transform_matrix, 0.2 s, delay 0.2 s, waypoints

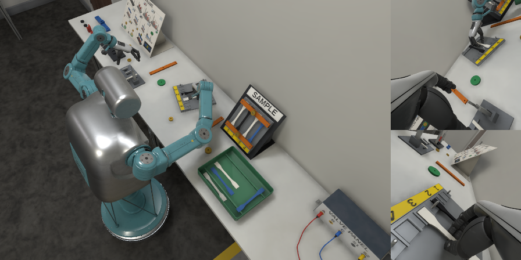R 605 97 26, 4 5 -100, 33 94 6, 13, tips 15 31 124, 22 59 126, 5 59 126. L 369 439 172, 0 0 -100, -94 34 0, 96, tips 15 12 123, 21 -106 124, 4 -106 125. Base. Camera -36 -774 1281, 33 45 -83, 81 -59 0
right matrix: -0.944 0.328 0.041 0.605 0.330 0.943 0.053 0.097 -0.021 0.063 -0.998 0.026; gripper: 0.013; thumb: 0.015 0.031 0.124; index: 0.022 0.059 0.126; middle: 0.005 0.059 0.126
left matrix: -0.341 -0.940 0.001 0.369 -0.940 0.341 0.000 0.439 0.000 0.000 -1.000 0.172; gripper: 0.096; thumb: 0.015 0.012 0.123; index: 0.021 -0.106 0.124; middle: 0.004 -0.106 0.125
base: 0.000 0.000 0.000

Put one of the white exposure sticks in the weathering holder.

right matrix: -0.944 0.328 0.041 0.605 0.330 0.943 0.053 0.097 -0.021 0.064 -0.998 0.026; gripper: 0.018; thumb: 0.015 0.027 0.124; index: 0.022 0.060 0.126; middle: 0.005 0.060 0.126
left matrix: -0.341 -0.940 0.001 0.368 -0.940 0.341 0.000 0.439 0.000 0.000 -1.000 0.171
base: 0.000 0.000 -0.001
